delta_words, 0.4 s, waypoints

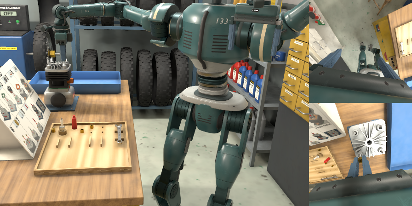R -417 365 1504, 1 100 0, -13 0 99, 12. L 284 177 914, 0 100 0, -86 0 51, 110. Base. Camera 617, 1 36 93, 100 -3 0

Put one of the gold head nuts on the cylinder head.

R down 10 close 12 L right 0 B500500500
